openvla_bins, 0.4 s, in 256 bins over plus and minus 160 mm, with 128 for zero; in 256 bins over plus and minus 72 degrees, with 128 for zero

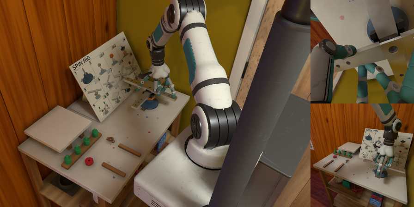R 28 -66 1392, 9 82 57, 35 -56 75, 21, tips 0 -30 145, 109 -35 131, 6 12 147, -6 10 147, -73 -23 151. Base. Camera 952, 7 -76 -65

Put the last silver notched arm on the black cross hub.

128 134 133 128 128 128 10 128 128 128 128 128 128 128 128 128 128 128 128 128 128 128 128 128 128
